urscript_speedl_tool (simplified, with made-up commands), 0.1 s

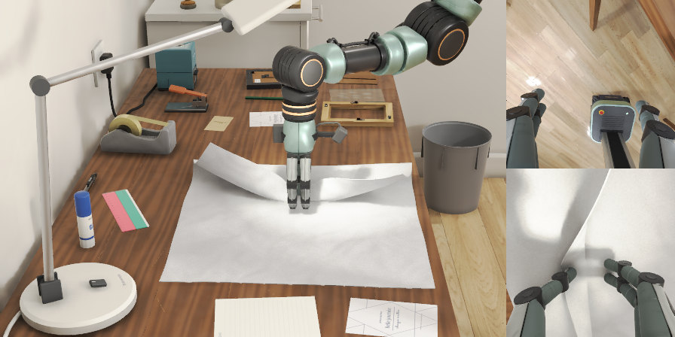R 69 688 1359, 0 100 -4, -9 -4 -100, 39, tips 0 -29 146, 12 27 147, -12 27 147. L 471 610 913, 0 100 0, -66 0 75, 126, tips 0 75 145, 12 -74 147, -12 -74 147. Camera 1429, -1 42 91, 100 2 0

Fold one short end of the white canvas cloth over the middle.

right: speedl(in_tool([-0.002, 0.019, -0.001, 0.00, 0.00, 0.00]), a=5)
right: rq_move(142)
right: set_thumb([0.000, -0.043, 0.000])
right: set_index([0.000, 0.031, 0.000])
right: set_middle([0.000, 0.032, 0.000])
left: speedl(in_tool([0.000, 0.000, 0.000, 0.00, 0.00, 0.00]), a=5)
left: rq_move(0)
left: set_thumb([0.000, 0.000, 0.000])
left: set_index([0.000, 0.000, 0.000])
left: set_middle([0.000, 0.000, 0.000])
